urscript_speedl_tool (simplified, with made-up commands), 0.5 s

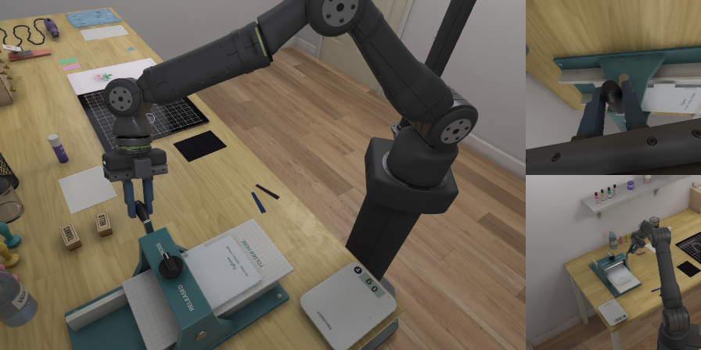R -223 525 432, 4 87 -48, 80 26 54, 23. Camera 671, 4 69 72, 100 -6 0

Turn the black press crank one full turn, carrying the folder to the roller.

speedl(in_tool([-0.001, 0.004, -0.005, -0.03, 0.00, 0.01]), a=5)
rq_move(130)
